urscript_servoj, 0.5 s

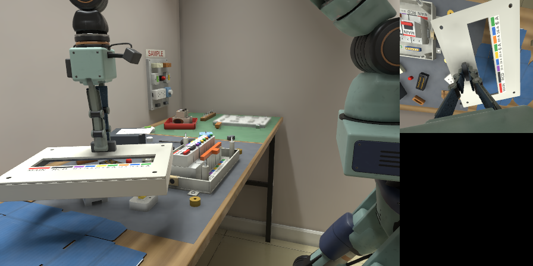R joints -16 42 12 78 -9 61 7, 563 239 938, -1 0 -100, -39 92 0, 13. Torso joints 339. Base. Camera 157 722 1093, 35 -91 -23, -93 -36 -2
servoj([-0.2844, 0.7311, 0.2145, 1.3670, -0.1585, 1.0644, 0.1204])
rq_move(231)
set_torso([0.339])
set_base([0.000, 0.000, 0.0000])

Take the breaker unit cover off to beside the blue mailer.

servoj([-0.4739, 0.9031, 0.1302, 1.0920, -0.1044, 1.1550, 0.5630])
rq_move(255)
